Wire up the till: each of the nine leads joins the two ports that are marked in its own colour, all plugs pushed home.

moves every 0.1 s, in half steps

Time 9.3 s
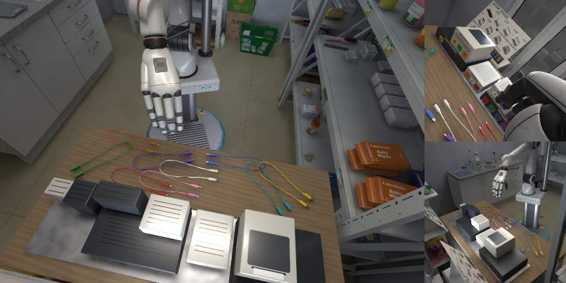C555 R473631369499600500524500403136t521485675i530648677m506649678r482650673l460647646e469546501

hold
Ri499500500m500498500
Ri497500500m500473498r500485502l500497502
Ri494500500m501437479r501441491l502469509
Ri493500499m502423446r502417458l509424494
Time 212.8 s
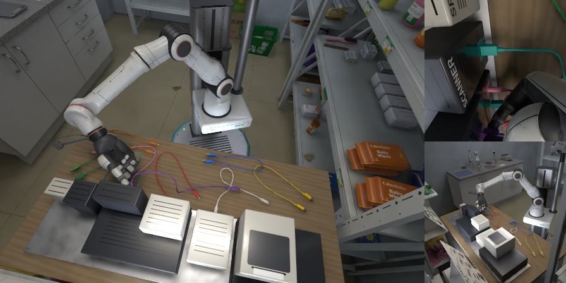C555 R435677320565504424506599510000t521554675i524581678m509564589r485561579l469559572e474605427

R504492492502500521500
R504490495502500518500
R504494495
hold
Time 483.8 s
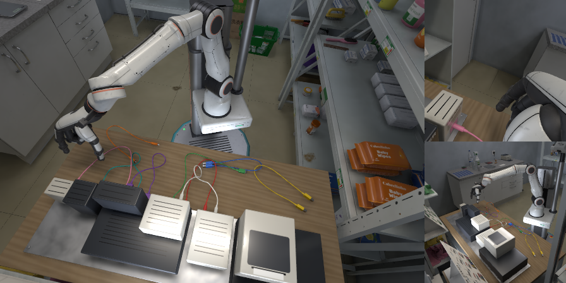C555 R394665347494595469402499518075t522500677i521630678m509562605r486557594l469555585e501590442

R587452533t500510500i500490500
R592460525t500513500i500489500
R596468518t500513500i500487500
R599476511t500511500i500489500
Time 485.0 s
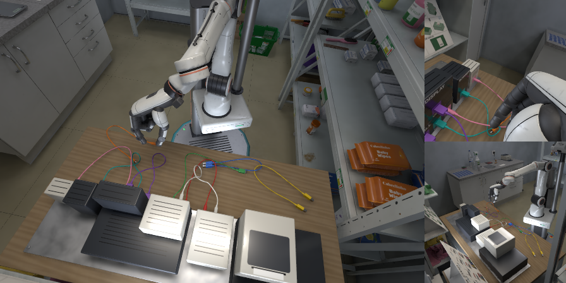C555 R456652352496594467400499510016t522539677i522591678m509562605r486557594l469555585e522587474

R599500489497474495500t501515496i503480495m500500497r500500497l501501498
R599502489497474495500t500503500i499500500m499500500r500499500l501500500
R600502488497474495500t499501501i499506501r500500501
R599502487497476495500t499497501i499506501r500500501
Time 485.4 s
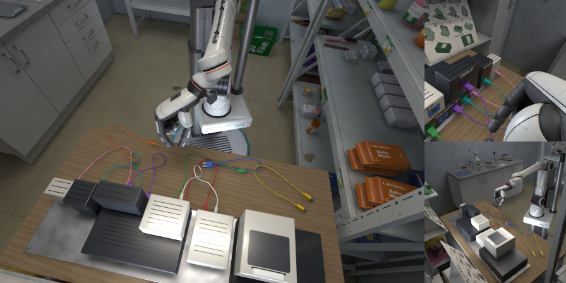C555 R478652349504593465400501492007t522545676i522585677m509562605r486557594l470555584e520589482

R600504484497476495500t500499501i500504501
R597506483495474496500
R597506483495474496500i499503501
R597508483497476495500
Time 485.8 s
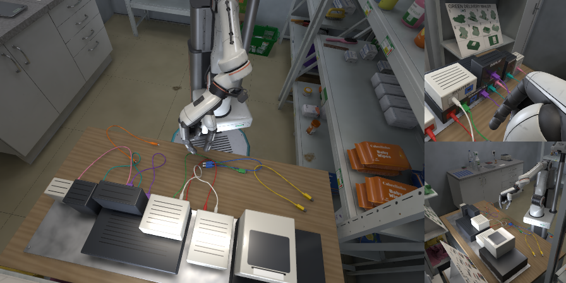C555 R499653346511592463403501474010t521544677i522587678m508562605r486557594l470555585e516590485

R598510480497476495500
R598510478495474496500
R594512478495474496500
R594512478497474495500i500501500
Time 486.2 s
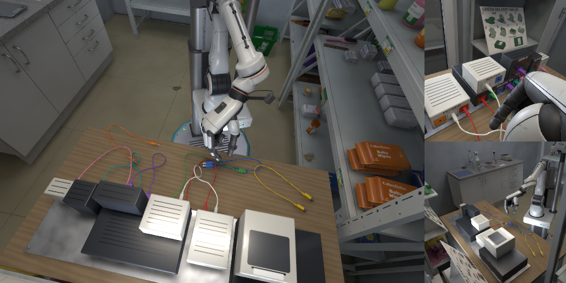C555 R520656341518591463409501458010t521544677i522588678m508562605r486557594l470555585e512590483

R595514477497476495500
R594514475495476496500
R595516473495474496500i500501500
R595516473495474496500
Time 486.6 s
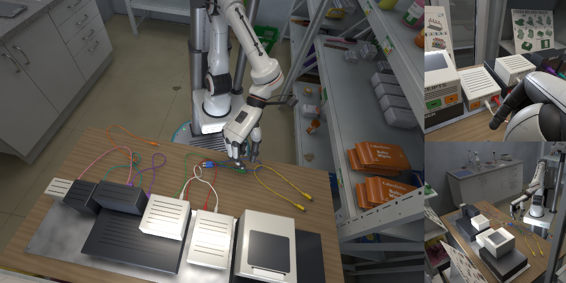C555 R541659336526590465418501443010t522544677i522587678m508562605r486557594l470555585e511588477

R593520474497476495500
R596522474497476495500i500501500
R593526474495476496500
R590528473495476496500
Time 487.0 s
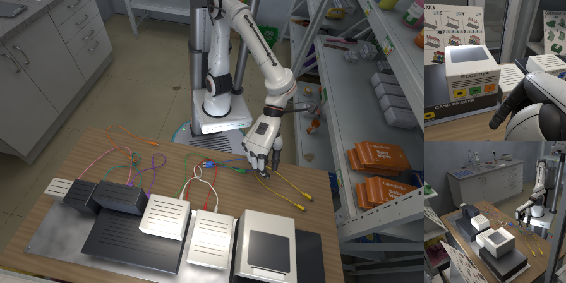C555 R562664331533589468429501430010t522544677i523588678m508562605r486557594l470555585e514587468

R589534472495476496500
R579546471495478496500
R572558471495480496500
R562568473
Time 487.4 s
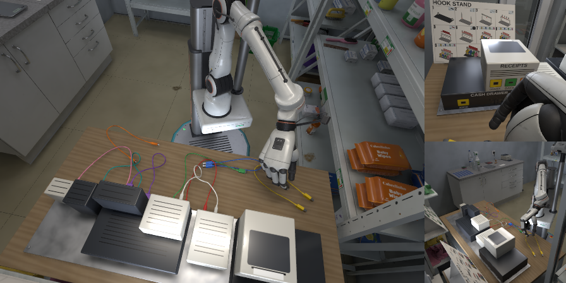C555 R579674325539588472441500419010t522544677i523588678m508562605r486557594l470555585e520586457

R552576477498496497500m499500500
R532566486
R511550495
R500524500i500501500
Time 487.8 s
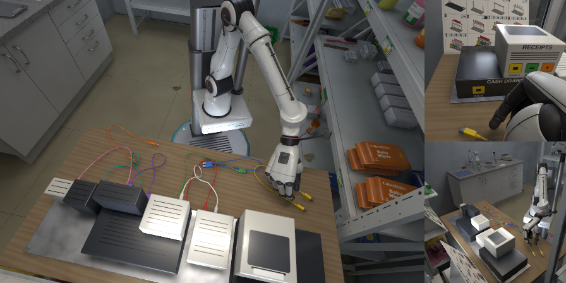C555 R587688322540587472443500418010t522544677i523588678m508563606r486557594l470555585e526588447

R498508501m499499500
hold
Ri501501500
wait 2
R497498502i501501501
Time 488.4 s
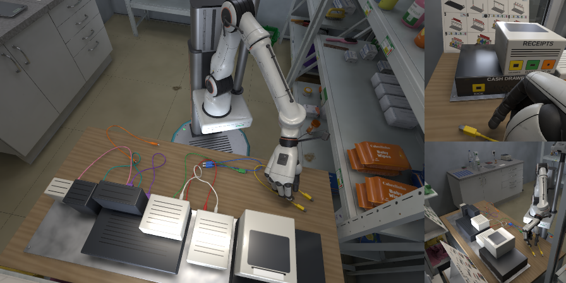C555 R587689322541587472443500418009t522544677i524588678m507562606r486557594l470555585e526588447

R496498501m499500500
hold
hold
hold
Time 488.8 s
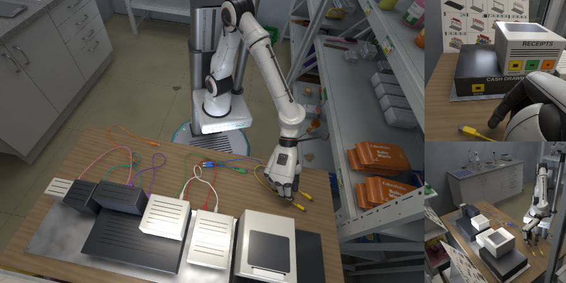C555 R587689322541587472443500418010t522544677i525588679m506562606r486557594l470555585e526588447

R508500490
R518502481i501500500
R527504472
R528506469
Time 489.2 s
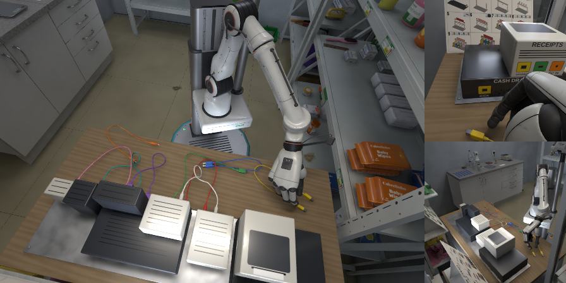C555 R591690317540587472443500418010t522544677i526588679m506562606r486557594l470555585e529589443

R526514471
R520524477497502499500
R511528488
R502526496
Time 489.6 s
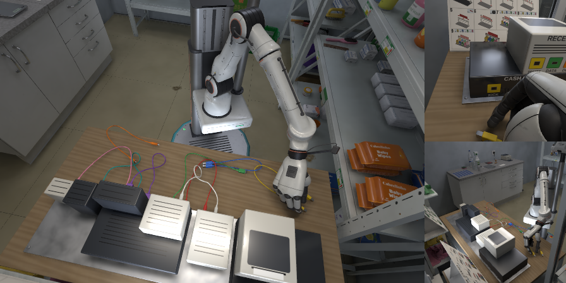C555 R595696313540587471442500419010t522544677i526588679m506562606r486557594l470555585e534591436

R498516501
R497510502
R497504502i499500500
R497502502
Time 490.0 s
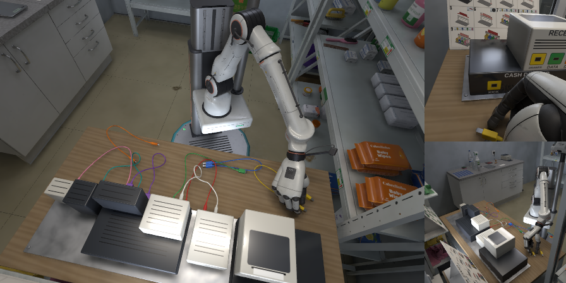C555 R595698313540587471442500419010t522544677i526588679m506562606r486557594l470555585e535592435

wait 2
Rt498501500
hold
Rt498501499
R498498501
R498496501t498500499
Rt498500500m499500500
Rt500499500i501500499
